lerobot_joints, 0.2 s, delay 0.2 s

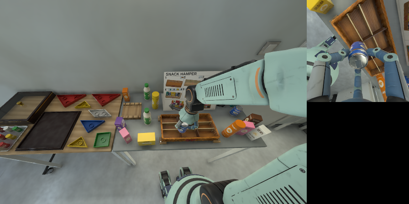R joints 0 -4 137 -2 38 68, 283 -7 961, 0 -2 -100, 39 -92 2, 46, tips 0 -31 146, 28 16 146, -26 15 146. Torso joints 248. Base. Camera 49 200 1490, 62 -9 -78, -14 -99 0
{"j1.pos": 0.4, "j2.pos": -4.0, "j3.pos": 136.6, "j4.pos": -1.8, "j5.pos": 38.3, "j6.pos": 68.3, "grip.pos": 33, "thumb_x.pos": 0.0, "thumb_y.pos": -30.6, "thumb_z.pos": 146.1, "index_x.pos": 28.3, "index_y.pos": 15.9, "index_z.pos": 146.2, "middle_x.pos": -26.1, "middle_y.pos": 15.4, "middle_z.pos": 146.0, "t1.pos": 247.9, "forward.pos": 0.0, "left.pos": 0.0, "turn_left.pos": 0.0}

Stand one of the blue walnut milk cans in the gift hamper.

{"j1.pos": -3.4, "j2.pos": -2.4, "j3.pos": 138.1, "j4.pos": -1.2, "j5.pos": 35.5, "j6.pos": 70.9, "grip.pos": 22, "thumb_x.pos": 0.0, "thumb_y.pos": -18.4, "thumb_z.pos": 141.9, "index_x.pos": 12.0, "index_y.pos": 6.4, "index_z.pos": 140.2, "middle_x.pos": -11.1, "middle_y.pos": 5.4, "middle_z.pos": 140.0, "t1.pos": 248.0, "forward.pos": -0.2, "left.pos": -0.1, "turn_left.pos": 0.0}
